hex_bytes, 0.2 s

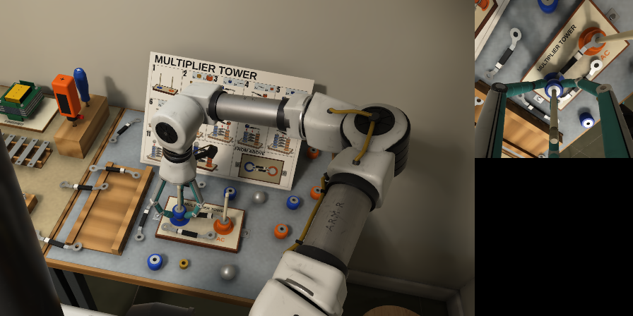R -67 825 571, 0 100 0, 1 0 -100, 28, tips 0 -20 199, 17 10 200, -19 11 199. Base. Camera 870, 6 74 67, 100 -9 0

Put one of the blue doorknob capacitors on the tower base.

7F68057CA800800800D1C8007B780D85D83B81A7B7820813800800800
